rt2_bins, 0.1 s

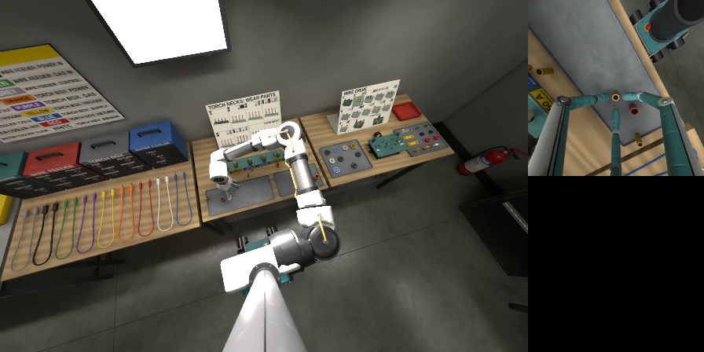R 426 77 65, 0 0 -100, -42 91 0, 30, tips 0 -21 199, 18 11 199, -19 11 199. Base. Camera 47 -21 1081, 38 -12 -92, -30 -95 0

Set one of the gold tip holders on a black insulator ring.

0 128 128 122 128 128 128 211 128 128 128 128 128 128 128 128 128 128 128 128
